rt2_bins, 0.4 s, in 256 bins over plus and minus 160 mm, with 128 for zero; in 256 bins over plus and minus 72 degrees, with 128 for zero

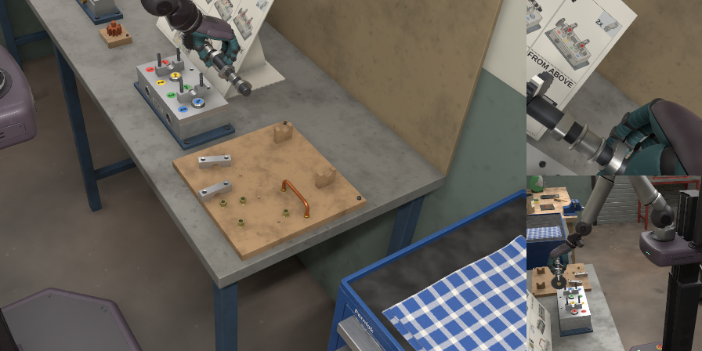R 575 20 168, 8 0 -100, 100 1 8, 20, tips 16 30 124, 21 67 126, 4 62 126, -12 63 121, -28 60 109. Base. Camera -12 -1066 971, 41 60 -69, 84 -53 3

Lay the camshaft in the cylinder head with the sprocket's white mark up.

0 110 175 132 128 128 129 241 127 128 129 128 128 128 128 128 128 127 127 128 128 128 128 128 128 128
